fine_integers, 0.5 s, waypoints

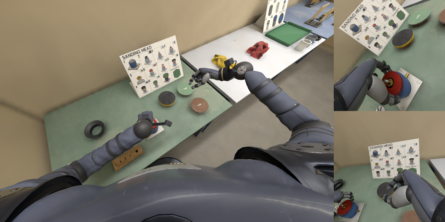R 501 -203 243, -19 71 -68, 97 26 0, 5, tips 16 33 125, 16 62 125, 7 44 75, -10 40 66, -21 39 60. L 380 45 89, 0 1 -100, -100 -1 0, 66, tips 15 -1 124, 24 -82 125, 6 -82 125, -10 -40 66, -21 -39 59. Base. Camera 115 -11 690, 48 -7 -87, -14 -99 0
50061,-20341,24268,-14722,-19110,-6393,509,1559,3252,12474,1561,6150,12540,659,4372,7452,-965,4010,6577,-2126,3937,5973,37963,4513,8873,-22304,22044,69,6580,1528,-111,12412,2409,-8171,12539,644,-8211,12535,-989,-3988,6607,-2114,-3934,5943,0,0,0

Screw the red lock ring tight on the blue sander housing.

50070,-20226,24258,-14727,-19111,-6381,524,1561,3234,12477,1569,6162,12593,656,4372,7462,-1001,4089,6524,-2106,3940,5981,37701,4236,8820,-8697,30190,94,4790,1611,-2827,12238,2288,-7095,12439,642,-7169,12320,-983,-3980,6046,-2020,-3936,5598,8,1,3
